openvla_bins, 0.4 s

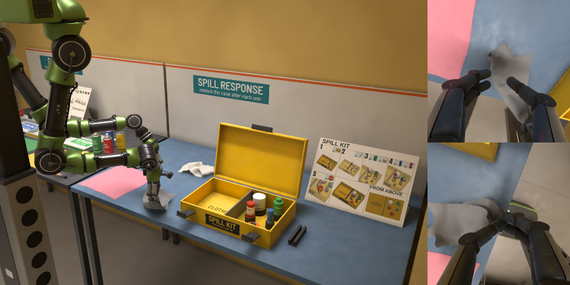R -248 234 1618, 1 93 37, -17 37 -91, 0, tips 0 3 142, 12 13 146, -12 16 145. L -294 123 1781, 1 93 37, 95 12 -30, 26, tips 0 22 145, 12 -21 146, -12 -21 147. Base. Camera 1736, -1 -93 -38

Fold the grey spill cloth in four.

135 112 129 128 123 126 0 128 128 128 128 128 128 128 128 128 169 130 120 129 120 125 53 128 128 128 128 128 128 128 128 128 128 128 128
